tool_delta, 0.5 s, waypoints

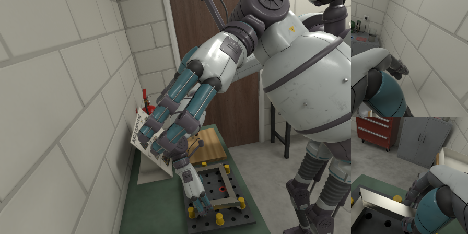R -10 652 544, 26 97 1, 4 0 -100, 18, tips 21 39 153, 34 78 154, 9 78 154. L -53 134 295, -81 59 -1, 3 5 100, 119, tips 21 14 152, 30 -130 154, 6 -130 154. Base. Camera 1596, -9 44 89, 98 19 0

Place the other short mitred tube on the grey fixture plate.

R499510503499502497485t504535485i497482493m499482492 L500500500t500500500i500500500m500500500 B500500500
